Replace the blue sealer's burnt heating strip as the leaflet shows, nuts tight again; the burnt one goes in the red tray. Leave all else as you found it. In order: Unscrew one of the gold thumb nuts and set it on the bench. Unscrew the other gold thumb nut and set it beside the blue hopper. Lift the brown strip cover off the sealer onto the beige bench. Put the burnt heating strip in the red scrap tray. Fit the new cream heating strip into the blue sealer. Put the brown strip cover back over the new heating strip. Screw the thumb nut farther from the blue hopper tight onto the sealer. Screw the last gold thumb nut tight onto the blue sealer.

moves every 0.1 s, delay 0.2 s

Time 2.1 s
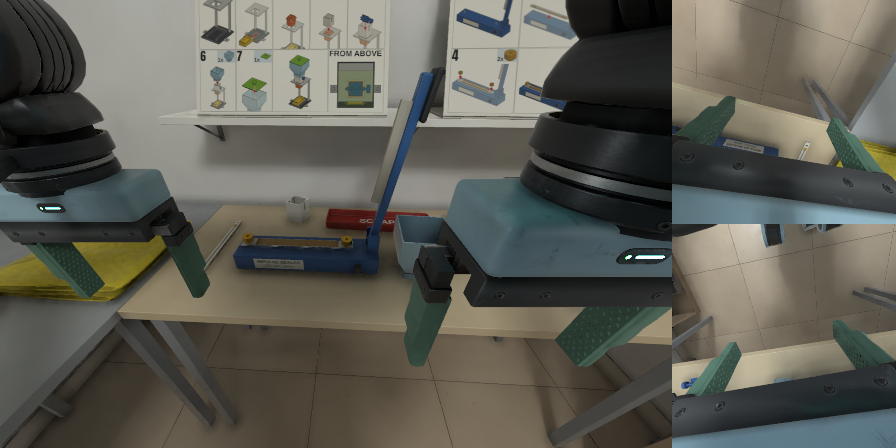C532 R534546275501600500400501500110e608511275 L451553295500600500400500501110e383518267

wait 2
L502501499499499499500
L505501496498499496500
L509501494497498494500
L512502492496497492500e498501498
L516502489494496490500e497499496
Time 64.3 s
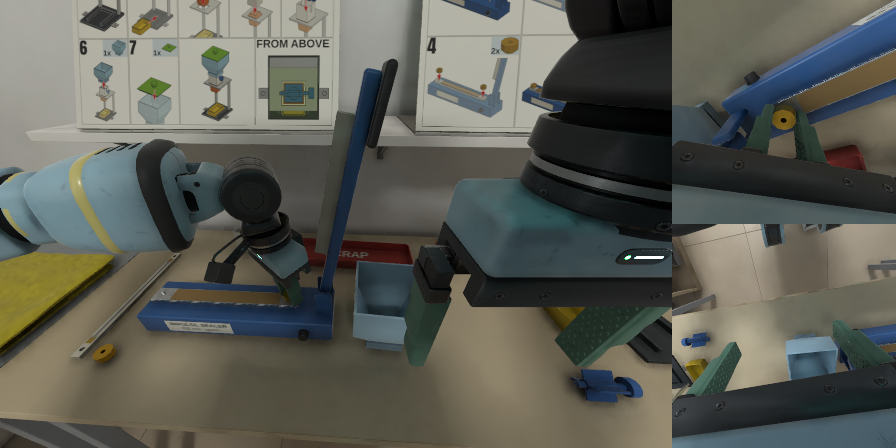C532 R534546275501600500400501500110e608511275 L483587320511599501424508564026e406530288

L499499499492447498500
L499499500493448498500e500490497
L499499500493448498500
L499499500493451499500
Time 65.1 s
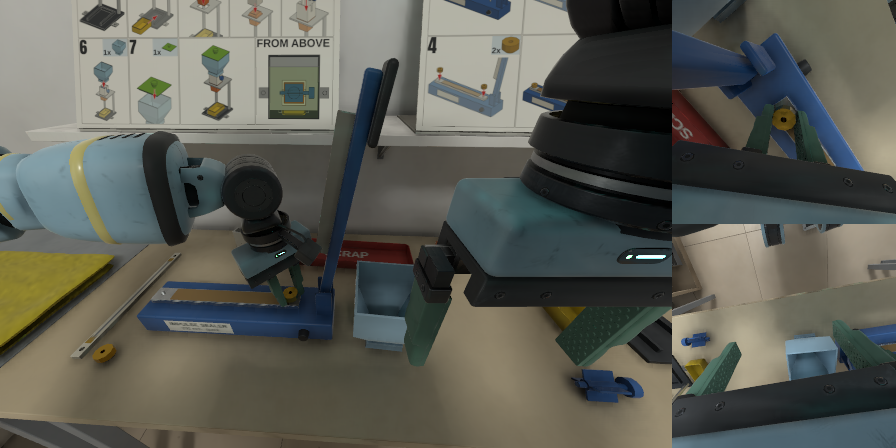C532 R534546275501600500400501500110e608511275 L483587320512599499422509438026e408524286

L500500499506550500500
L500501500506551500500e497508501
L500500501507552500500
L500500500507552500500e498507501
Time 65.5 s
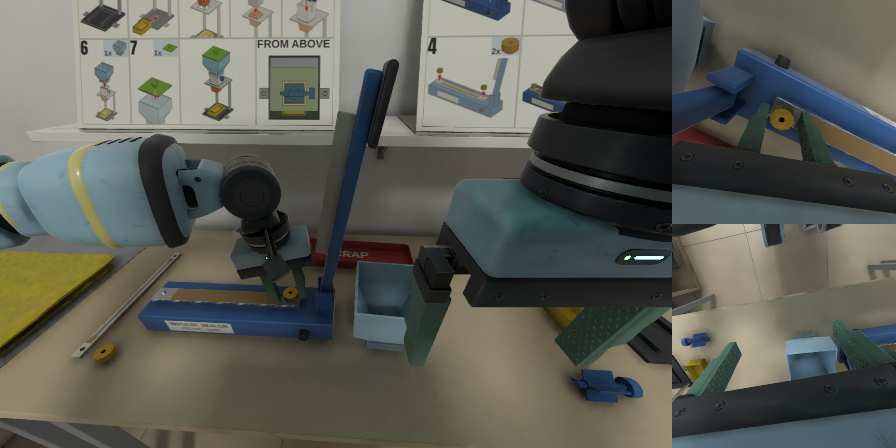C532 R534546275501600500400501500110e608511275 L483587320512599499401512495036e407527287

L501500499506552500500
L501500500506551501500e499506501
L500501500507551501500
L500500500507552500500e499506501
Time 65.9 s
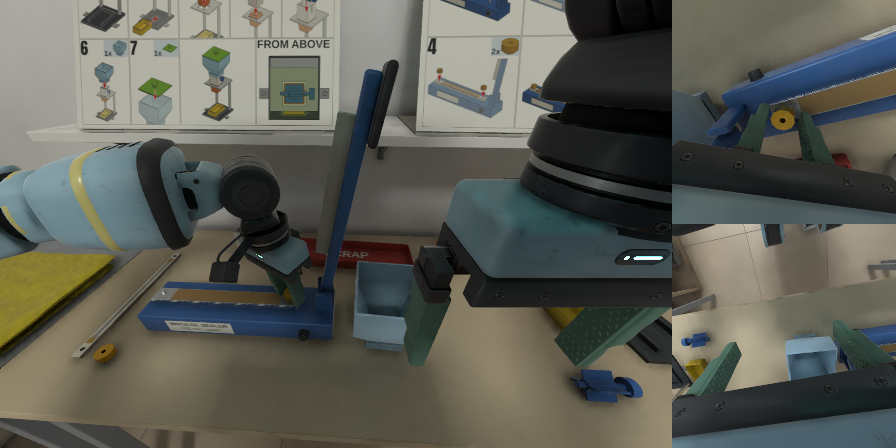C532 R534546275501600500400501500110e608511275 L483587320512599499421510561036e406530288

L500500500507552500500
L500500500507552500500e500505501
L500500500506552500500
L500500500507551500500
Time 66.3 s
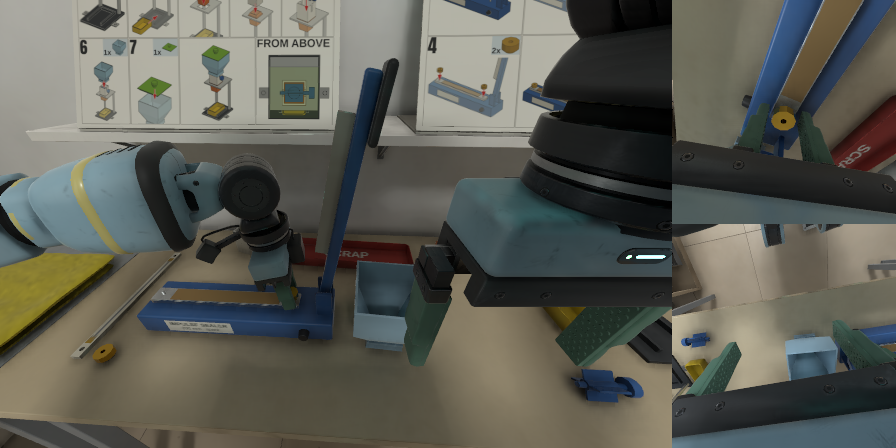C532 R534546275501600500400501500110e608511275 L483587320512599500498501600036e406533288

L500501500507551500500e500505501
L500500500507552501500
L500500500507552500500e501503501
L500500500507552500500
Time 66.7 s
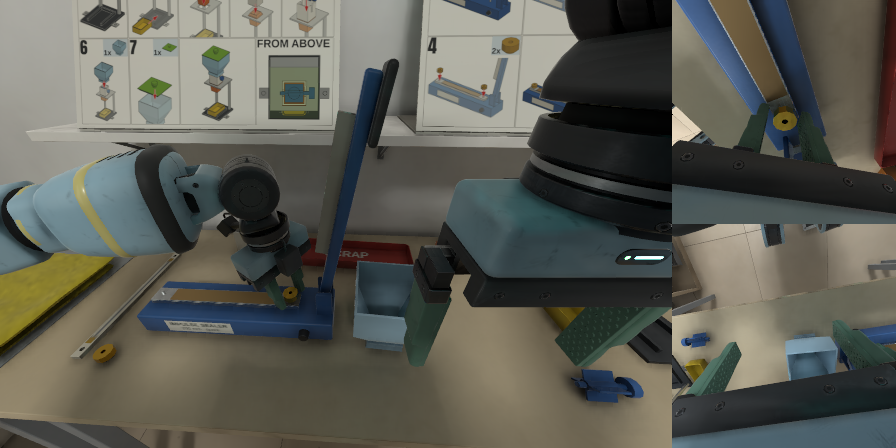C532 R534546275501600500400501500110e608511275 L483587320512599499570492571036e406535288

L499500500507551500500
L500500500506551500500e501504501
L500500500507552500500
L500500500507548500500
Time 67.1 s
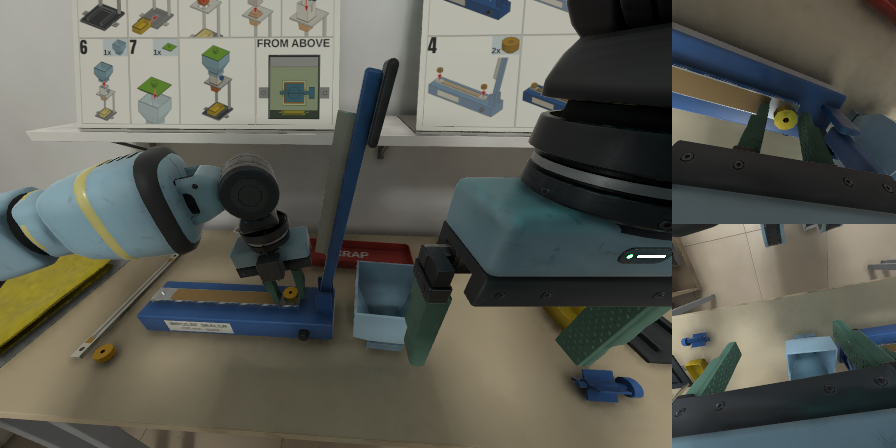C532 R534546275501600500400501500110e608511275 L483587320512599499599488499036e406538289

L500501500504530501500
L500500500
L500500500500501500500
L500500500500500500464
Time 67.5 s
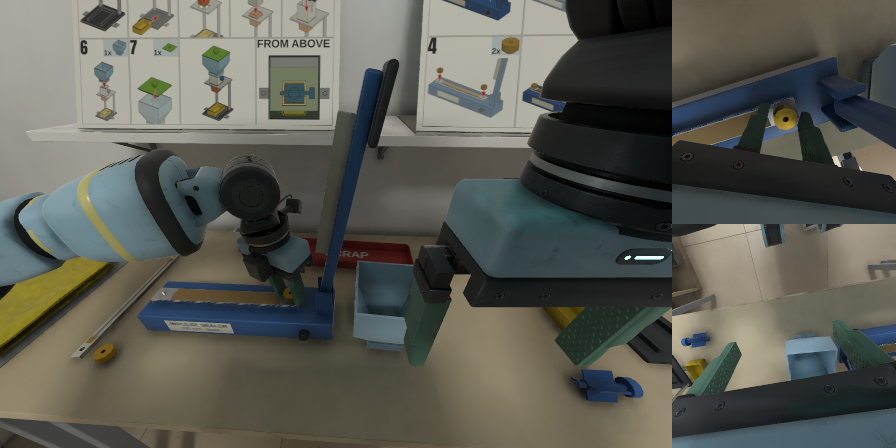C532 R534546275501600500400501500110e608511275 L483587320512599500583490445036e406540289

hold
hold
hold
hold
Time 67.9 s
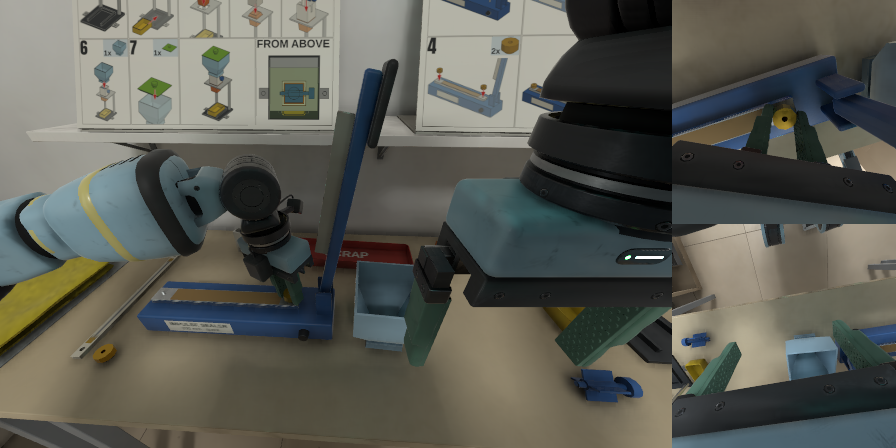C532 R534546275501600500400501500110e608511275 L483587320512599500583490445026e406540289

hold
L499500500497478500500e499495499
L499500500494455499500
L499500500493448499500e499496499
L499500501493448499500
L499500501493447499500e499496499
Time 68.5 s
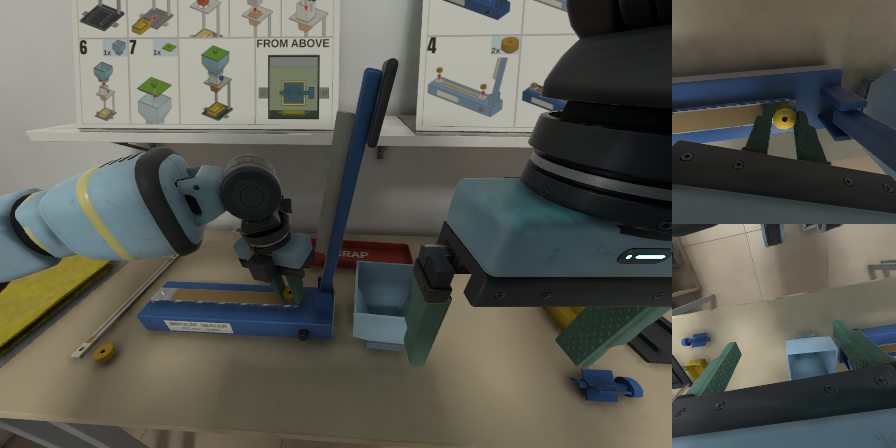C532 R534546275501600500400501500110e608511275 L483587320511599500596489475026e406538289

L499500501493447499500
L499500501493447499500e498493498
L498500500493447499500
L498500500493447500500
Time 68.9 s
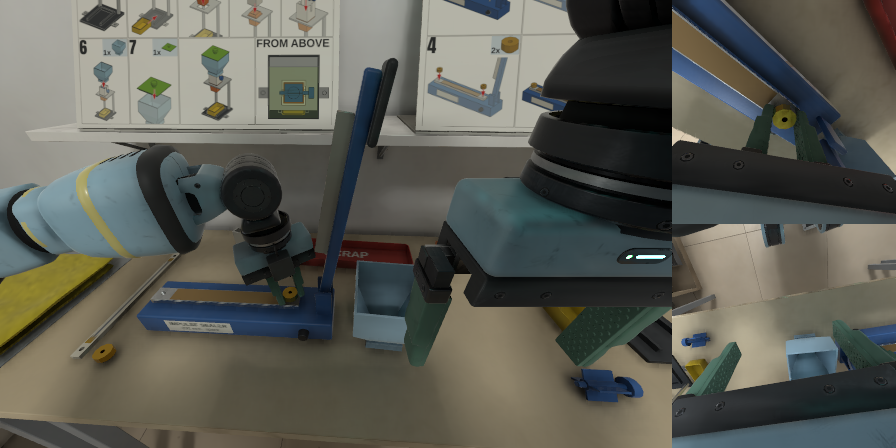C532 R534546275501600500400501500110e608511275 L483587320511599500585490552026e406536289

L498500500493448500500e499492498
L498500500494448500500
L498500500493447500500
L498500500492447500500e501493500
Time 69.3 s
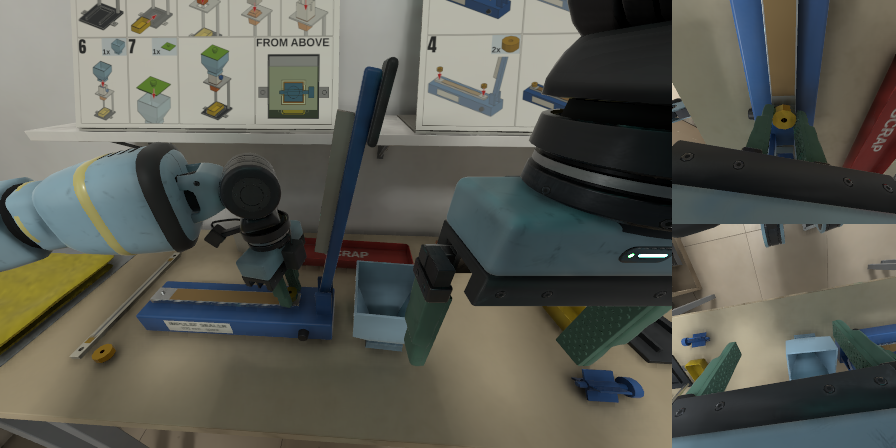C532 R534546275501600500400501500110e608511275 L483587320512599499532497595025e406533288

L498500499491447500500
L498500499491447500500
L499499499491448499500e502493499
L499499499491447498500
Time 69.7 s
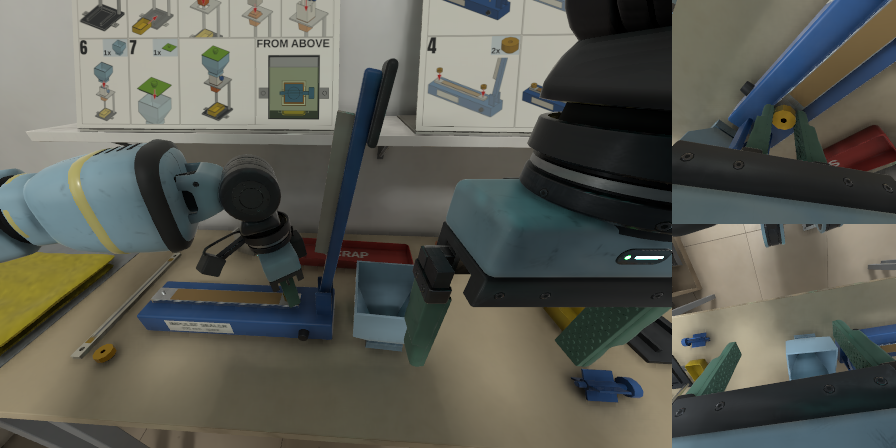C532 R534546275501600500400501500110e608511275 L483587320512599502446505584025e406531288

L499499500492447498500e501491498
L499499500492447498500
L499499500493447498500
L499499500493448498500e499492497
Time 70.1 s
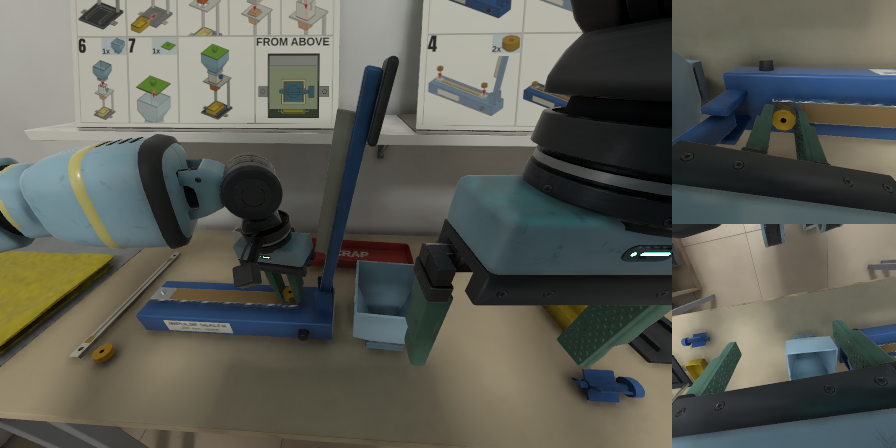C532 R534546275501600500400501500110e608511275 L483587320511599500403510520026e407527287

L499499500493451498500
L499499500496469499500
L499499500499493500510
L499499500503520500500
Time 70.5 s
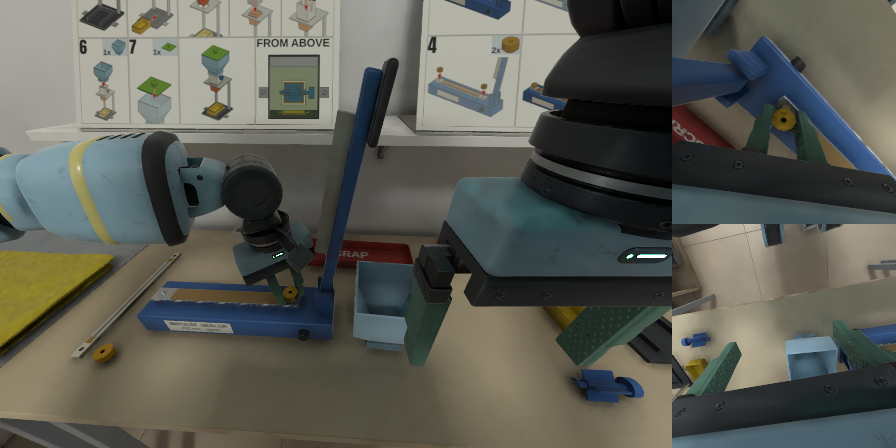C532 R534546275501600500400501500110e608511275 L483587320512599499417509445026e408524287

L499499500505541500500e498506501
L500500499506550500500
L501500500506551500500e497508501
L500500500507551500500
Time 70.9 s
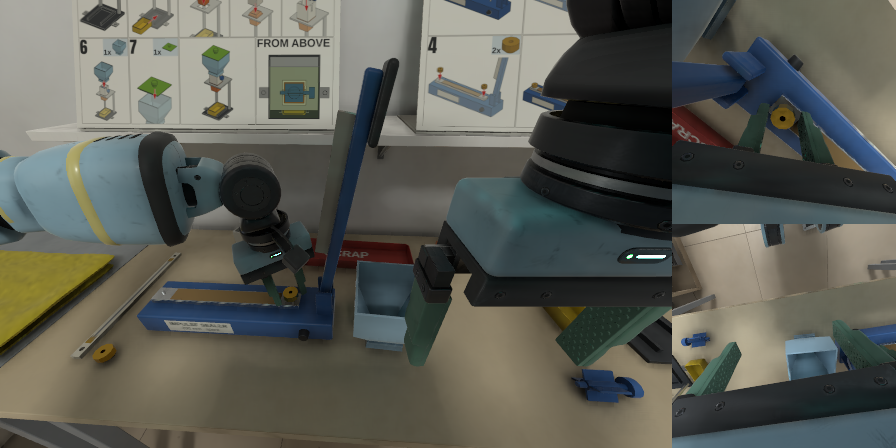C532 R534546275501600500400501500110e608511275 L483587320512599499406511466036e407525287

L500500500507552500500e498507501
L500500500507552500500
L500500500507552501500e499506501
L500501500506552501500
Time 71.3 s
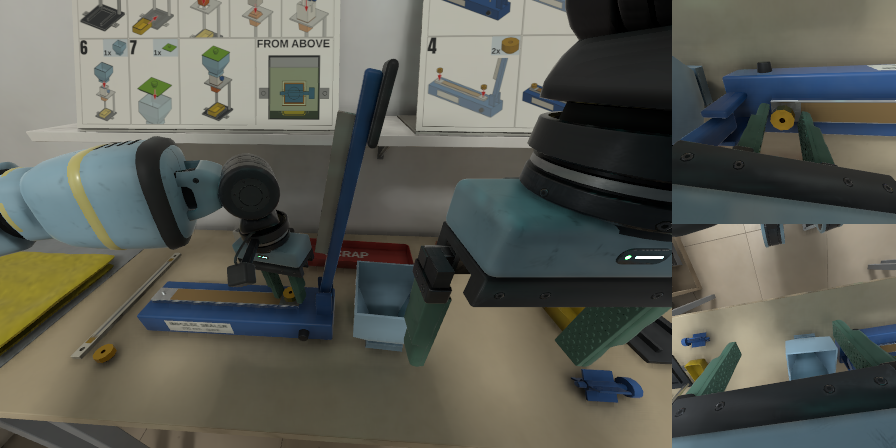C532 R534546275501600500400501500110e608511275 L483587320512599500407512534036e406529287

L501500500506551500500e500504501
L500500500507551500500
L500500500507552500500
L500500500507552500500e500505501
